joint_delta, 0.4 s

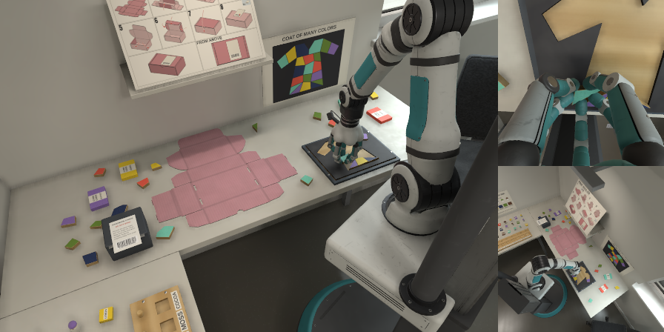R joints 31 14 134 0 32 130, 379 -190 846, 0 0 -100, -95 -32 0, 20, tips 0 -17 146, 18 -7 146, 11 16 146, -10 14 147, -17 -6 146. Torso joints 619. Base. Camera -94 657 1688, 55 -48 -68, -69 -72 -6

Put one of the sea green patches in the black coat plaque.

R501516504500479509485t500503499i496504498m499495498r502494497l504503498 B500500500
